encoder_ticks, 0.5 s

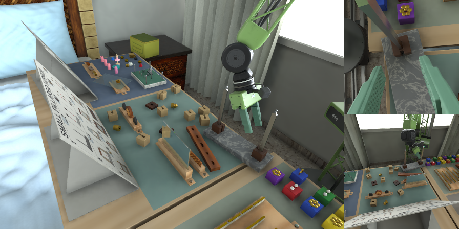R joints -3 33 121 32 49 28, 640 127 120, -31 38 -87, 78 63 0, 49. Torso joints 573. Base. Camera 957 686 585, -6 -80 -59, -100 4 4
2013,2424,3429,2409,2600,2368,49,573,0,0,2048

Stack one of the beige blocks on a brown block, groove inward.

2041,2384,3371,2357,2694,2414,49,573,0,0,2048
